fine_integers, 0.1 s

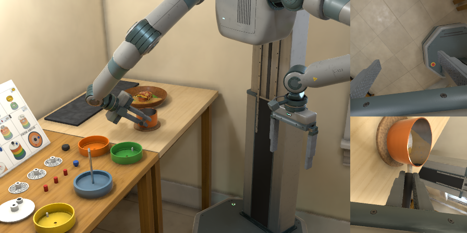R 373 -271 58, -77 18 -61, -57 23 79, 17. L 266 406 152, 0 0 -100, 0 -100 0, 128. Base. Camera 1279 1197 877, -53 -74 -42, -80 59 -3
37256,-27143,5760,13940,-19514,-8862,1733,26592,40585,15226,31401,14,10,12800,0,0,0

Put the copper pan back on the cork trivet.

37298,-27122,5800,13898,-19528,-8871,23,26593,40576,15230,31402,14,7,12800,0,-1,1
